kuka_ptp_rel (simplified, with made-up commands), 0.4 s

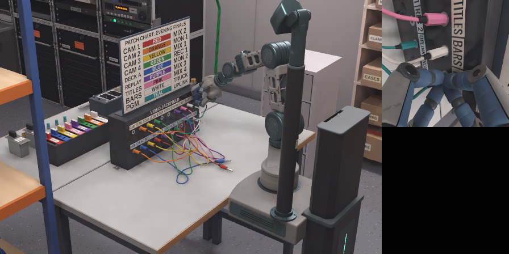R joints 61 -42 8 118 -14 10 34, 637 -234 1029, 72 1 -69, 49 -71 50, 5, tips 0 -16 155, 9 0 153, 0 8 153, -14 0 155. Torso joints 578. Base. Camera -864 1605 2016, 58 -69 -43, -77 -64 0

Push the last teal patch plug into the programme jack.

PTP_REL {A1 0.89, A2 -0.71, A3 -2.63, A4 2.30, A5 -0.16, A6 0.21, A7 -0.04}
GRIP(0.0)
SET_thumb({thumb_x 0.0, thumb_y -15.9, thumb_z 9.2})
SET_index({index_x 22.8, index_y 0.0, index_z 14.7})
SET_middle({middle_x 0.0, middle_y 22.7, middle_z 15.6})
SET_ring({ring_x -22.5, ring_y 0.0, ring_z 15.3})
SET_base({forward 0.3, left 0.0, turn_left 0.05})
